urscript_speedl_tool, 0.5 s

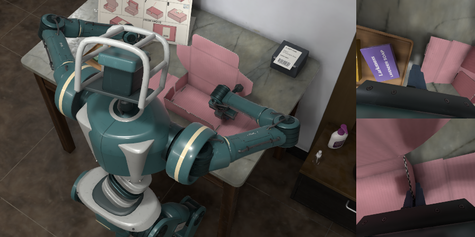R 170 1552 1110, 18 95 24, 81 0 -58, 3. L -175 1532 1322, 16 98 -12, 80 -20 -56, 0. Base. Camera 1569, -1 82 58, 100 1 0

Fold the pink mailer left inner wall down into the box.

speedl(in_tool([0.000, 0.000, 0.000, 0.00, 0.00, 0.00]), a=5) # right
rq_move(246) # right
speedl(in_tool([0.018, 0.040, 0.008, -0.08, -0.01, 0.02]), a=5) # left
rq_move(255) # left
set_base([0.000, 0.000, 0.000])
